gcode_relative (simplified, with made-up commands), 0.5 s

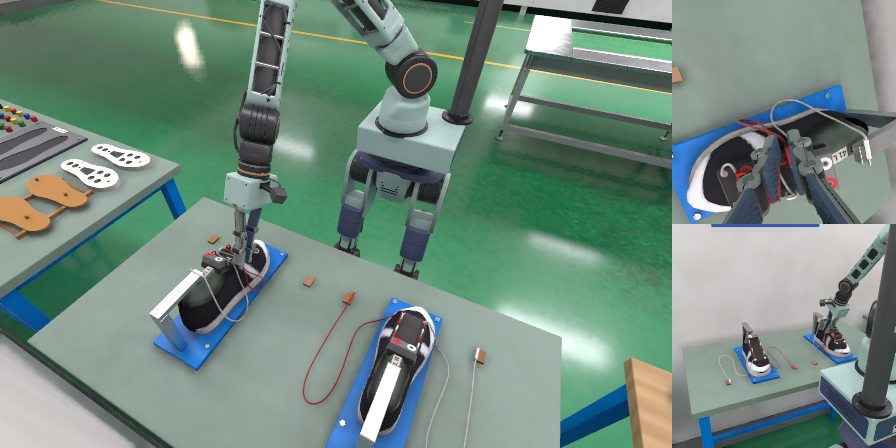R 559 -173 136, 45 0 -89, 89 -2 45, 12. Base. Camera 892 206 698, -64 -30 -71, -44 90 2

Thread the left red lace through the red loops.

G91 G1 X3.8 Y-4.0 Z-5.5 A0.1 B0.0 C0.1 S12.0
